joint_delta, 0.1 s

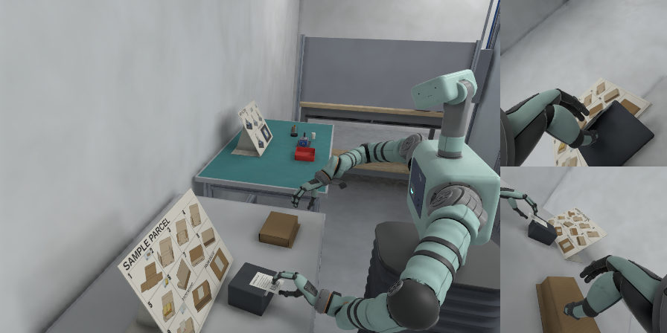R joints 38 63 -44 130 50 -54 59, 441 -119 134, 23 27 -94, 77 53 34, 49, tips 13 8 105, 18 71 105, 4 70 105. L joints 46 73 -97 113 -45 -88 166, 466 276 77, 86 -18 -47, -46 10 -88, 28, tips 12 -19 104, 18 -60 105, 3 -59 106. Torso joints 288. Base. Camera 380 1088 787, 20 -90 -38, -97 -23 2

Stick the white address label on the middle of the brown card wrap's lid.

R500500500499499501499501t500500500i500501500m500500500 L499498504497500505498501t500500500i500500500m500501500 B500500500
